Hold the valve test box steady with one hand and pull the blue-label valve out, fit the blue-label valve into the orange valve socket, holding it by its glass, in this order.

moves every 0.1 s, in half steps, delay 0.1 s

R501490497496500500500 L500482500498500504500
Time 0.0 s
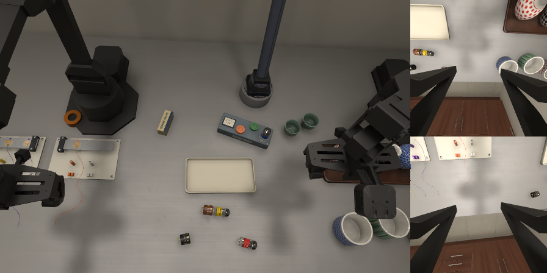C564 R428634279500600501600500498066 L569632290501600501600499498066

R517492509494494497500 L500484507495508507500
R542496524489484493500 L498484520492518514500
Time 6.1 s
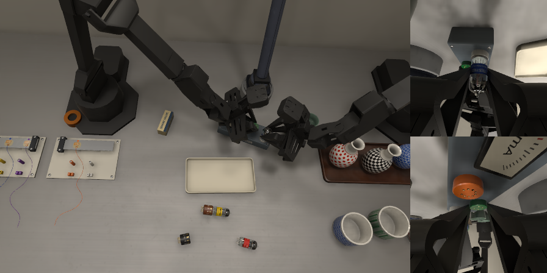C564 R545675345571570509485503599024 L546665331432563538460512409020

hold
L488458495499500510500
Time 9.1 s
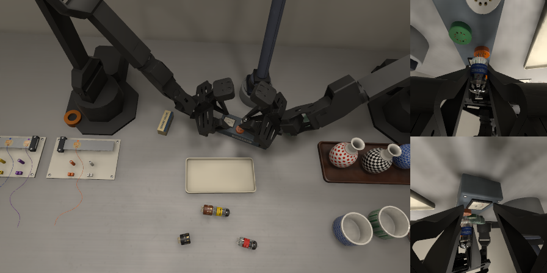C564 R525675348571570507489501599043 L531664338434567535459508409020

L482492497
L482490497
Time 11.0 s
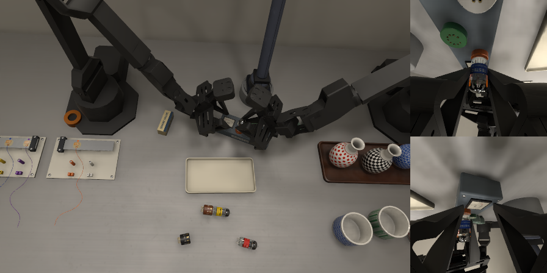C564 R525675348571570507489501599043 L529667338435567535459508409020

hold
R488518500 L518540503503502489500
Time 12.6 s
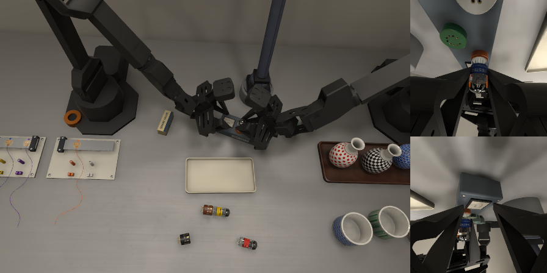C564 R525675349571570507489501599043 L529667338435568536459509409020

R495480499 L505474497
R494466497499502503500 L514458492
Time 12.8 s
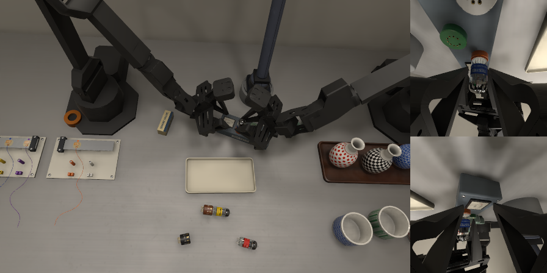C564 R525675349570571507490500599043 L530667338436568536459509409039

R490440499 L530434485
R482416497495496499500 L543404478
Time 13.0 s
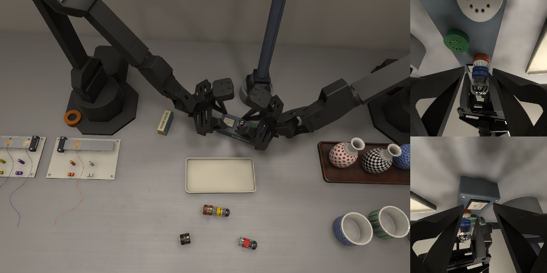C564 R523674349568573507491498600043 L531667338437569536459510409041

R471402489 L552386474498500508500
R457402486489494497500 L555384475
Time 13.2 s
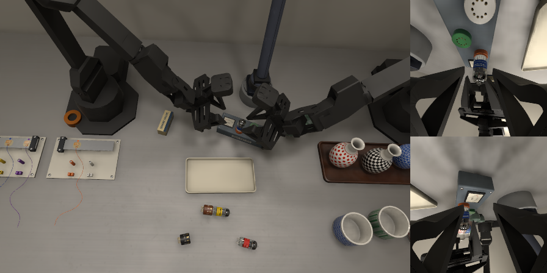C564 R521669349568573508493496600043 L534661336437568536459510409041

R454412485 L551392480497502506500
R456428488 L544408484
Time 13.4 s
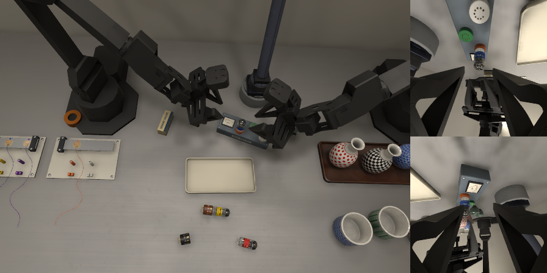C564 R518661348568573507492497600043 L539654334436568536459510409041

R470452492492496498500 L530430492
hold
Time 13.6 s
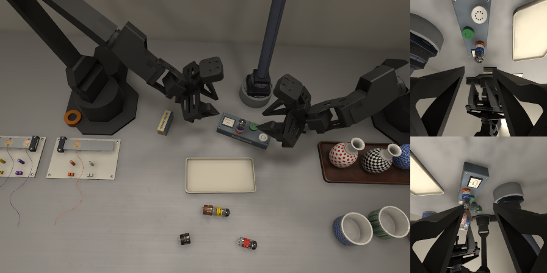C564 R514656347568573507491499600043 L542649333436568536459510409041

hold
hold
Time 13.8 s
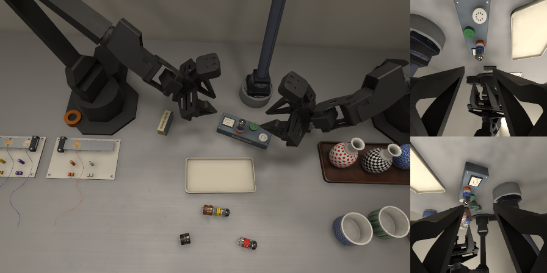C564 R513655347568573506490501600043 L543647332436568537458510410041

hold
hold
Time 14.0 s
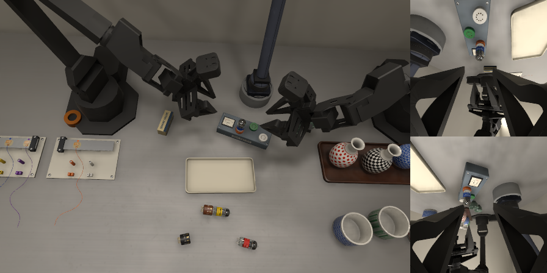C564 R513655347568573506490501599043 L543647332436568537458510410041

hold
hold
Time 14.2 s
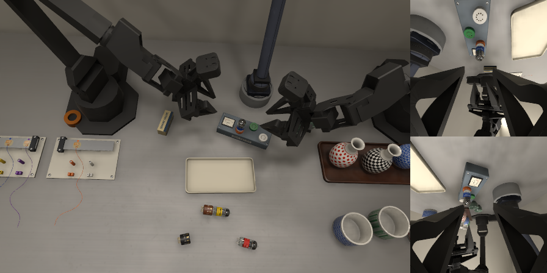C564 R513655347568573506490501599043 L543647332437568537458510410041

hold
hold
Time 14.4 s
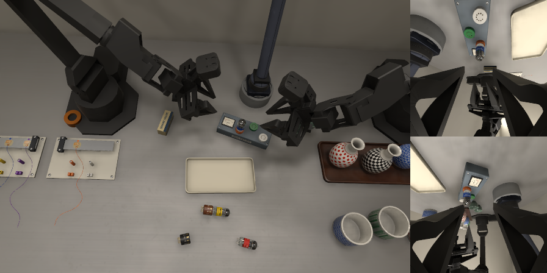C564 R513655347568573506490501599043 L543647332437568537458510410041

hold
hold
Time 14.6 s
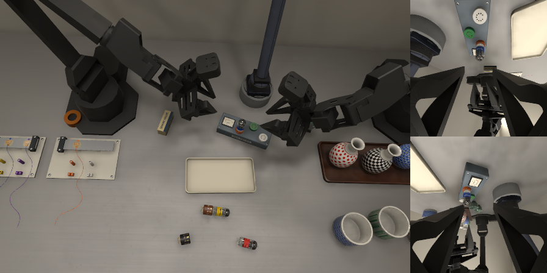C564 R513655347568573506490501599043 L543647332437568537458510410041

done
